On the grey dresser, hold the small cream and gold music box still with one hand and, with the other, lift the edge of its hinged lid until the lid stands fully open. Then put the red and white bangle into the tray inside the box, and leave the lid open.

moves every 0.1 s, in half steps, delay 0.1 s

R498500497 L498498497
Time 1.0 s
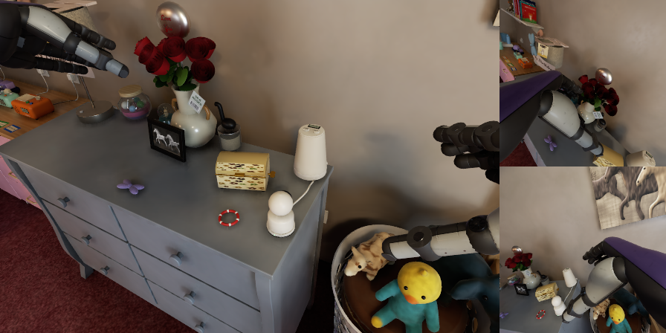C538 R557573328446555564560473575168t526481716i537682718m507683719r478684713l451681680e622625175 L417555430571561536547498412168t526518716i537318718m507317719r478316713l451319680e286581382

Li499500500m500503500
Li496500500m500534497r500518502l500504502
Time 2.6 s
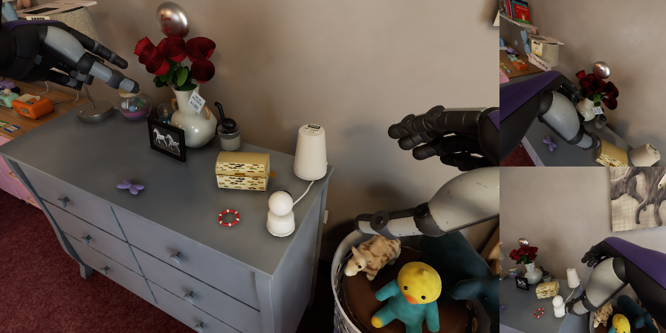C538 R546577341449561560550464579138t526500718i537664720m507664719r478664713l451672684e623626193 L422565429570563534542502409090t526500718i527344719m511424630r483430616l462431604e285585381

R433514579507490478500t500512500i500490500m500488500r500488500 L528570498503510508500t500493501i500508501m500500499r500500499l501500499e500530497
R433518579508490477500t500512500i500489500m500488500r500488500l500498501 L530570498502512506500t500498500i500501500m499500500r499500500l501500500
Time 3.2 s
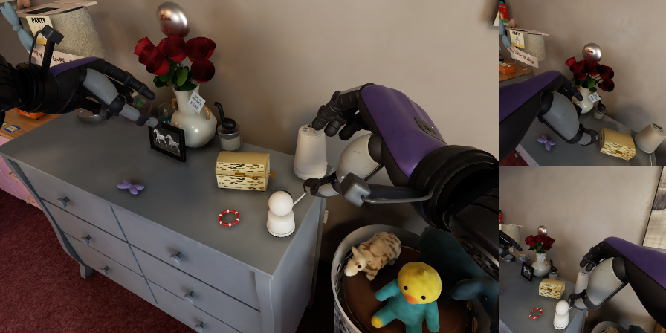C538 R526584367458572556526451583095t526522718i537643720m507642719r478645713l452667687e616627228 L432589430567569528530509405076t527488718i527349720m511424630r483430615l463431604e283593378

R432524577511488477500i500499500m500499500l500485504 L528570505501512504500l501500500
R437528577511488477500t500510499i500494499m500497499l500482502 L529568506501512504500e513532501
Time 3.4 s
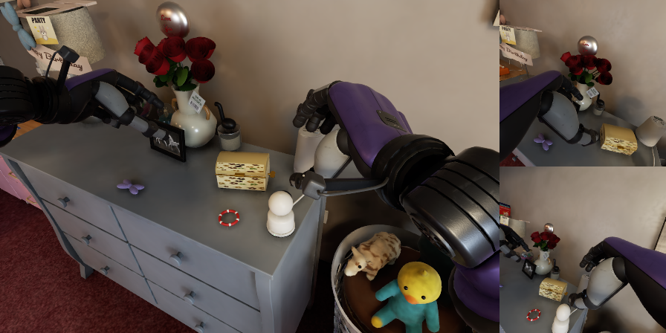C538 R519587375463574556518447583094t526521718i537642720m507641719r478642713l451660690e612627238 L435596430567570525525511404077t527489718i527348720m511424630r483430616l462431605e282596377

R438530576511488477500t500499500i500499500m500499500l500493501 L530568508502510503500e514532502
R437534577511488477500t500509500i500494500m500497500l500494500 L529568509502510503500
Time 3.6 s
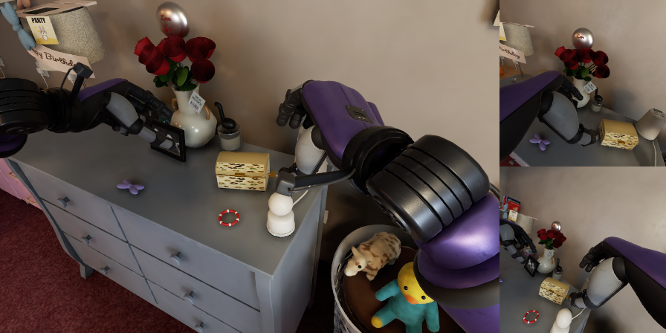C538 R513591384467576555508444582087t526526717i537639719m507640719r478641713l452647691e608626246 L439604431566572522521511403077t527489718i527348720m511424630r483430616l463431605e282598376

R438538576512488479500t500497500i500502500m500501500 L530568511500510503500
R439542573512488479500i500501500m500501500e464510545 L531568512498512504500
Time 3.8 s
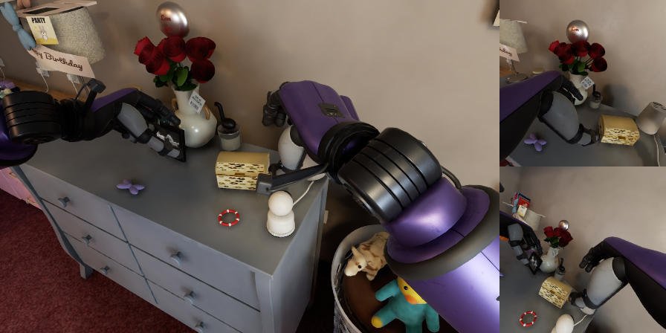C538 R507595392471578556498442581084t526527718i536637720m507639719r478641713l452646691e604625253 L442612432565573520517512402077t527489718i527348720m511424630r483430616l463431605e283601376

R444548569514488478500 L530566515498512501500
R445550568514486478500 L530564515498510501500
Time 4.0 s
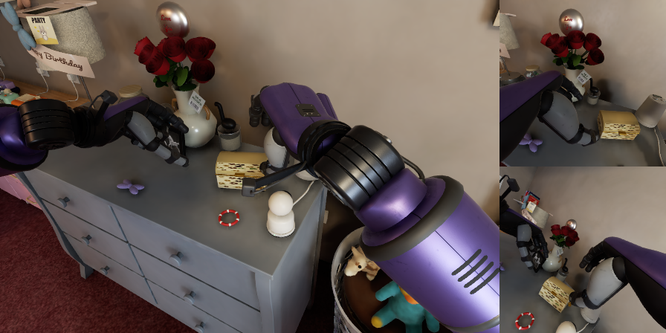C538 R501600401475579556489440579089t526525717i537639719m507640719r478641713l452644691e601624259 L446620434565575516511511401077t527489718i527348720m511424630r483430616l463431605e284604376

R450556565514486478500 L529556516498508501500
R457558560513488481500 L528550515497508500500e531526510
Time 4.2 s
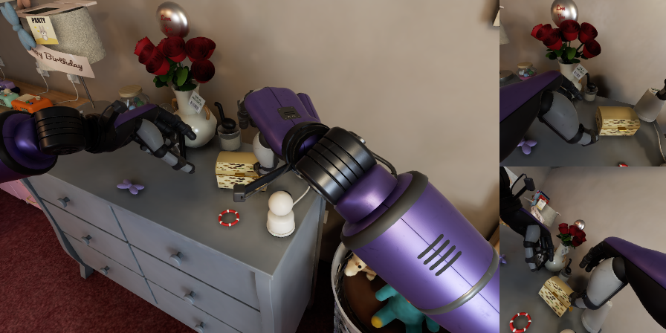C538 R495605408479579558478439576090t526524717i537640720m507640719r478641713l452644691e597624263 L449627435565575513507510401077t527489718i527348720m511424630r483430616l463431605e285607376

R468550545512490486500 L523538511497506500500
R478534528511494492500 L515524507
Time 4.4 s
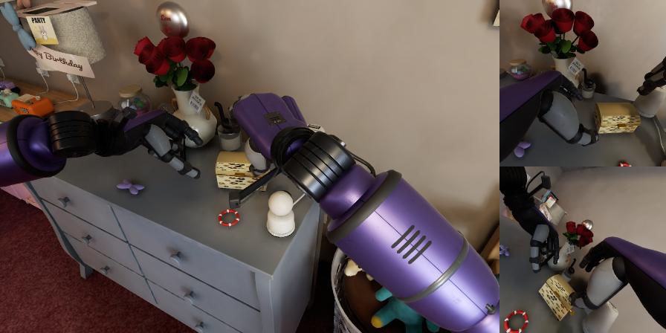C538 R492612415483579559470438573090t526524717i537640720m507640719r478641713l452644691e594624267 L452633437565576509504509400077t527489718i527348720m511424630r483430616l463431605e287609377

R488516511508496497500 L507510500
R496506501 L500500497502500499500
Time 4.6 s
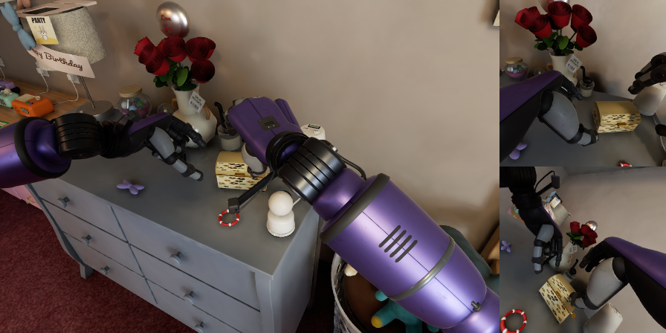C538 R490615418484577561466437570090t526524717i537640720m507640719r478641713l452644691e592625268 L454635438565576508503508400077t527489718i527348720m511424630r483430616l463431605e288610377

hold
hold
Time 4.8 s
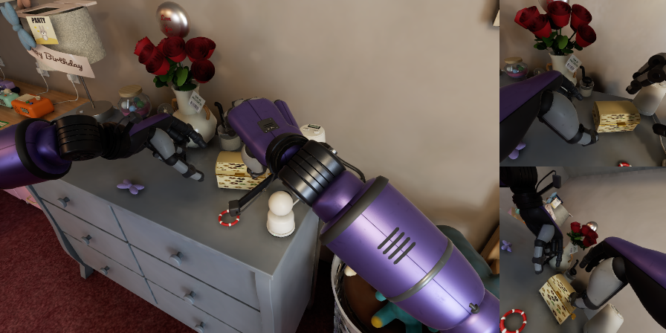C538 R490615418483577562466437570090t526524717i537640720m507640719r478641713l452644691e592626268 L454635438565576509503509400077t527489718i527348720m511424630r483430616l463431605e288610377

hold
hold
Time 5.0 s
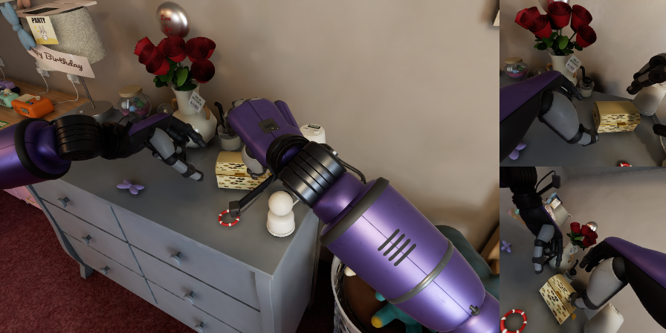C538 R490615418483577562467436569090t526524717i537640720m507640719r478641713l452644691e592626267 L454635438565576509503509400077t527489718i527348720m511424630r483430616l463431605e288610377

R496496498
R495496496 L499496496
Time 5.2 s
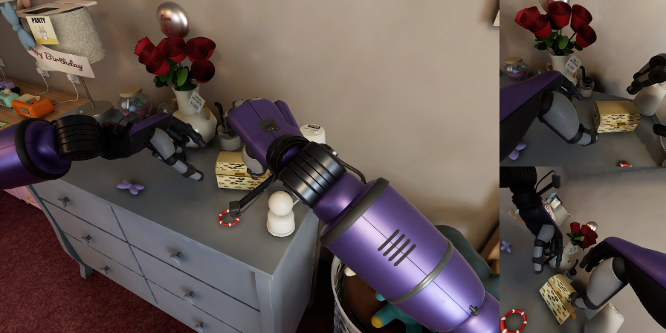C538 R490615418483577562467436569090t526524717i537640720m507640719r478641713l452644691e592626267 L454635438565576509503509400077t527489718i527348720m511424630r483430616l463431605e288610377

hold
L499496498
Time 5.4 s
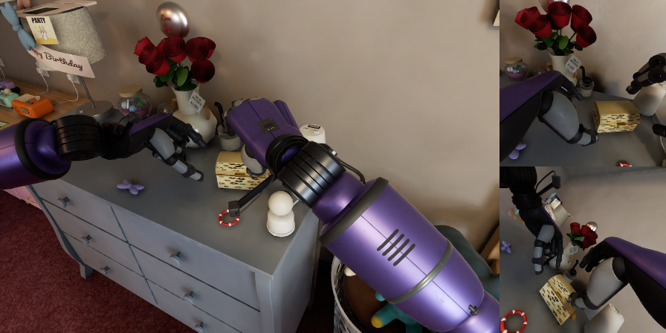C538 R489615418483577562467436569090t526524717i537640720m507640719r478641713l452644691e592626268 L454635437565576509503509400077t527489718i527348720m511424630r483430616l463431605e288610377

hold
hold
R493510500 L517516503497504500500
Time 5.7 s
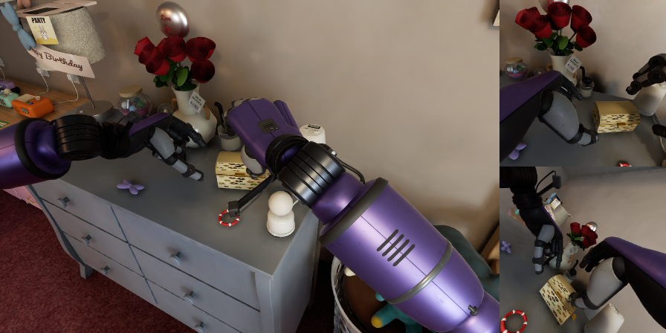C538 R489615418483577562467436569090t526524717i537640720m507640719r478641713l452644691e592626268 L454635438565576509503509400077t527489718i527348720m511424630r483430616l463431605e288610377

R488524504500502500500 L536534509494508499500
R484542509 L545552515492510499500
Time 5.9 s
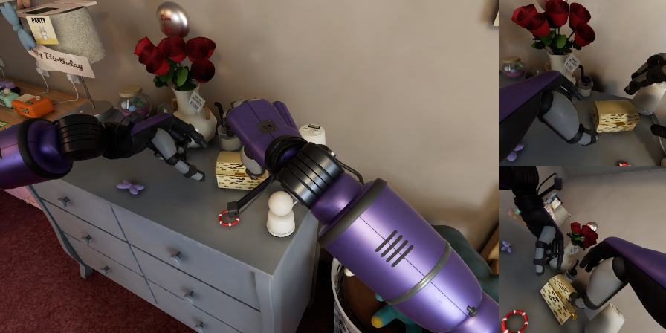C538 R488616418483577562467436569090t526524717i537640720m507640719r478641713l452644691e591627268 L456637438565576506501507400077t527489718i527348720m511424630r483430616l463431605e289611377

R480550514 L544556518492510499500
R476554515 L538550512492510499500
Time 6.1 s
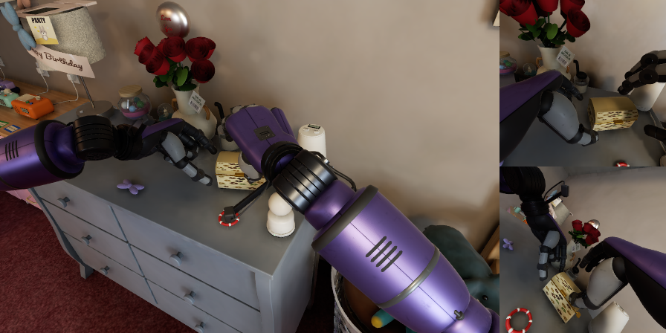C538 R487622419484577562467437570090t526524717i537640720m507640719r478641713l452644691e589630268 L461643440565576501497504400077t527489718i527348720m511424630r483430616l463431605e292614378

R476554517e472528505 L536544506492508499500t500497500i500503500
R479552519e475522506 L534530500493504497500t500490500i500510500
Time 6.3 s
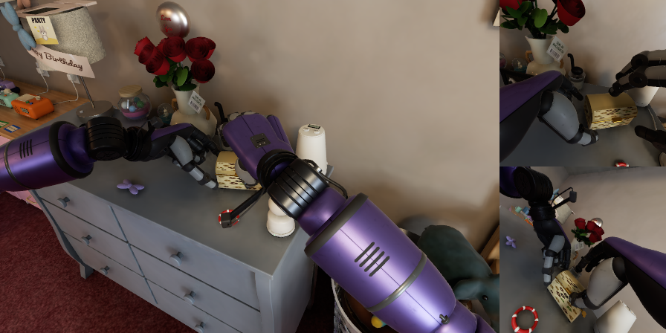C538 R485628421483577562467437570090t526524717i537640720m507640719r478641713l452644691e586633268 L466649441565576495492500400077t527489718i527348720m511424630r483430616l463431605e296616379

R484540519e477518509 L532520497496502498500t500490500i500510500
R487528516e483510510 L519506496t500490500i500511500
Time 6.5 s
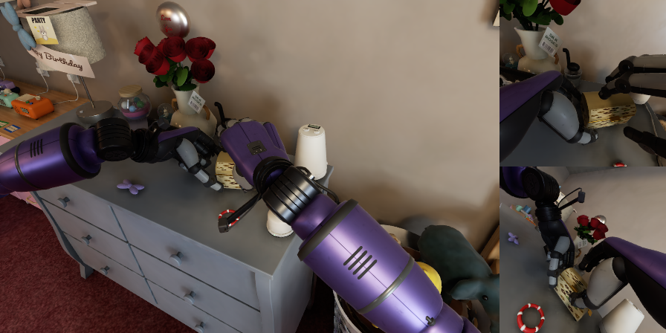C538 R483633424484577562467437570090t526524717i537640720m507640719r478641713l452644691e584636268 L469652441565575491490497401068t527483718i527354720m511424630r483430616l463431605e299618380

R492516513e487502509 Lt500491500i500504500
R496506508e492498506 Lt500502500i500501500m500500499r500500499l500500499
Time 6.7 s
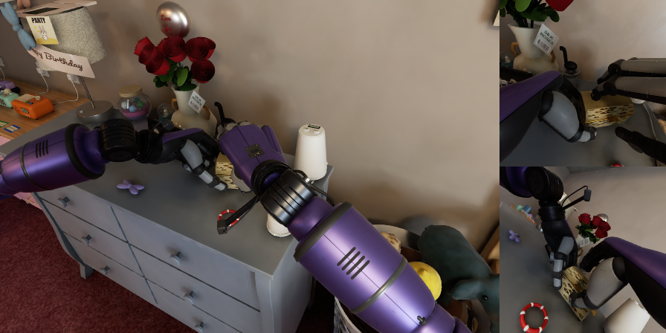C538 R482636426483577562467437570090t526524717i537640720m507640719r478641713l452644691e582638269 L471653441565575491490496401061t527478718i527359720m511424630r483430616l463431605e301619381

Re496498505 L499498496t500497499i500506499m500500496r500500496l500500497
Lt501491499i501512499m500501494r500500495l501500495
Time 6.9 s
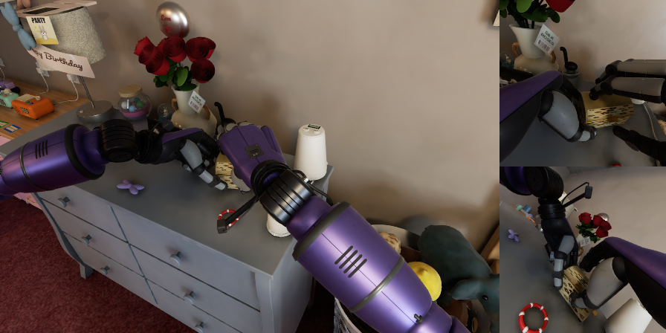C538 R481637427483577562467436570090t526524717i537640720m507640719r478641713l452644691e581638269 L471652441565575491490497401061t527478718i527358720m511424630r483430615l463431604e301619381

Lt500487499i501515499m500501494r500500495l501499495
Lt500484499i501517499m500500494r500500495l501499496
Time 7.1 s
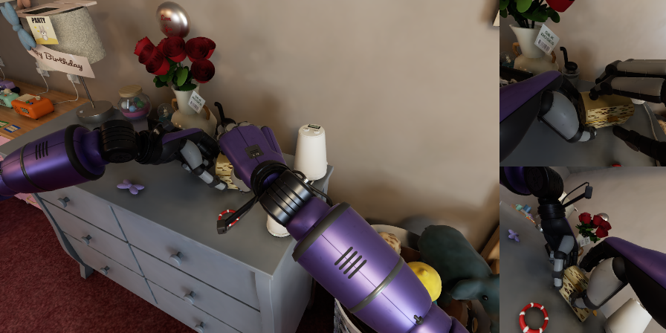C538 R482637427483577562467436570090t526524717i537640720m507640719r478641713l452644691e581638269 L471653440565575491490497401059t527477718i527360719m511424625r483430612l463431601e301619381

Lt500483498m500500494r500499495l501499496
R497498500 Li501517498m500500495r500499495l501499496
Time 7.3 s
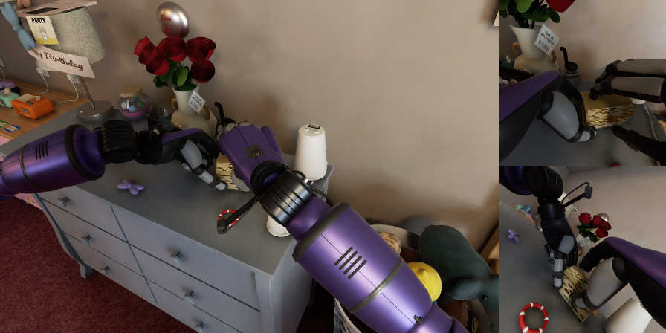C538 R482637427483577562467436570090t526524717i537640720m507640719r478641713l452644691e581638269 L471653440565575491490497401058t527477718i526361720m511424622r483430609l463430598e301619381

R496498512500498500500 Lm500500495r500499495l501499496
R495494523500496500500 Lm500500495r499499495l500499496
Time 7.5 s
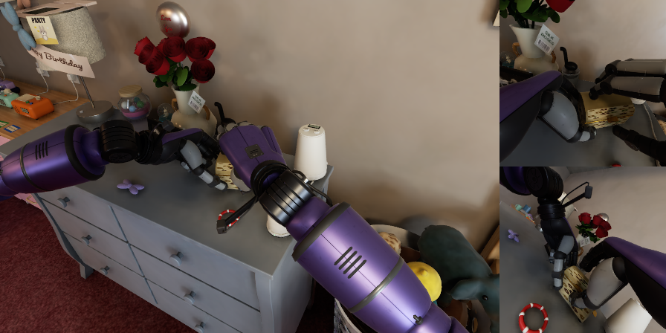C538 R481637427483577562467436570090t526524717i537640720m507640719r478641713l452644691e581638269 L471653440565575491490497401058t526477717i526361719m511424618r483429606l463430595e301619381

R496482518 Lm500500495r499499495l500499496
R497468507 Lt501483499m500499495r499499496l500499496
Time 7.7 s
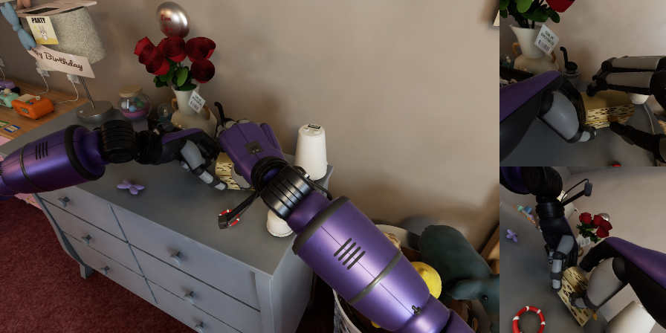C538 R481637430482577561466437569090t526524717i537640720m507640719r478641713l452644691e581636271 L471653440565575491490497401058t526477717i526362719m511424615r483429603l463429593e301619381

R500454503
R500454507503502500500t500501501 Lm500498497r500498498l500498498
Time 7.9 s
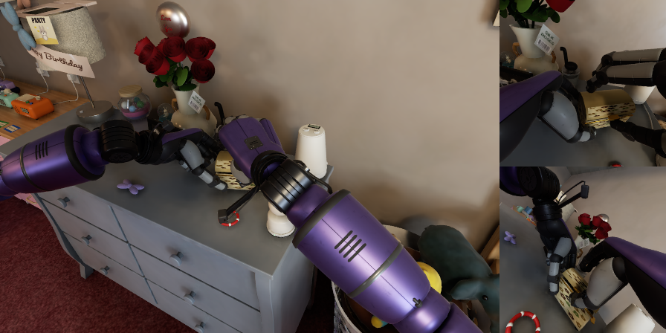C538 R481633431482577562466436569090t527523717i537640720m507640719r478641713l452644691e581634273 L471653440565575491490497401059t526477717i526362719m511424612r483429600l462428591e301619381

R502454513507504500500
R506452515511506502500 Lm500498499r499497499l500499499
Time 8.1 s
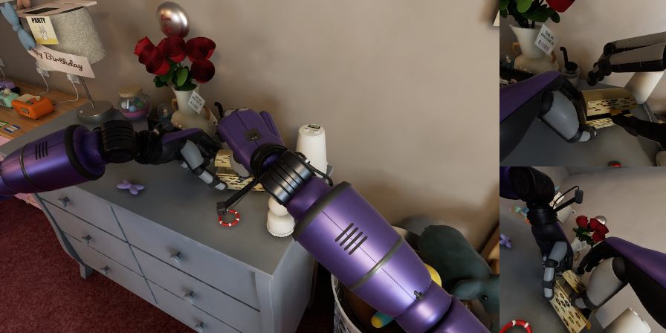C538 R481628432483576562467436569090t527523718i537640720m507640719r478641713l452644691e581632274 L471653440565575491490497401059t527477718i526362719m511422610r483428599l462427590e301619381

R507446517517508503500t499501500
R507448520521508505500
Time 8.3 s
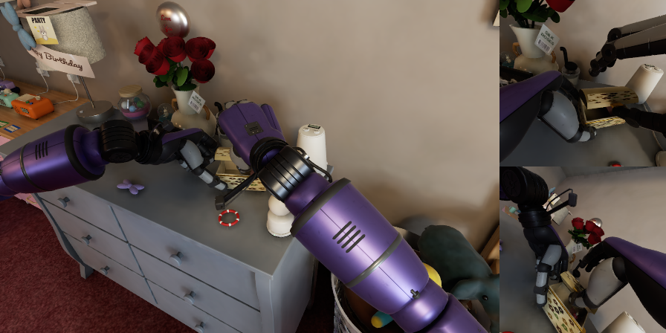C538 R482622434483573566469432567090t527524718i537640720m507640719r478641713l452644691e579632275 L471653440565575491490497401060t527477718i526362719m511421610r482426598l461426589e301619381

R506452523522510504500
R507456527522510504500
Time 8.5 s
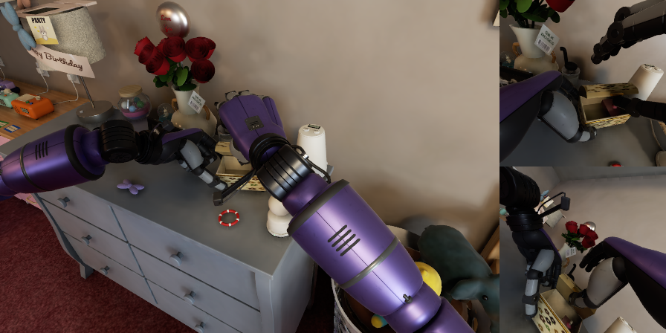C538 R483616437484568572472427563090t526524718i537640720m507640719r478641713l452644691e576635275 L471653440565575491490497401060t527477718i526362719m511421610r482426598l461426589e301619381

R505460531522510504500
R507466534521512502500
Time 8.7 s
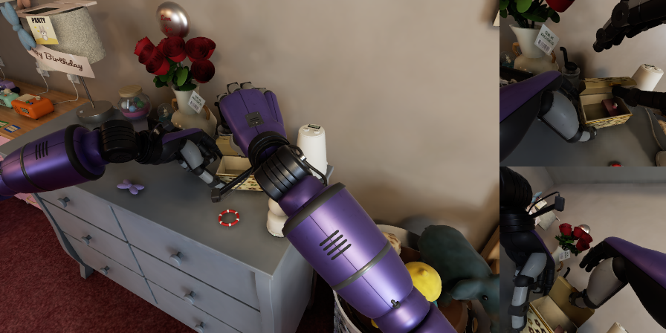C538 R484611441486562577476422558090t526524718i537640720m507640719r478641713l452644691e572639276 L471653440565575491490497401060t527477718i526362719m511421610r482426598l461426589e301619381

R508476536521510502500
R508482536521510502500
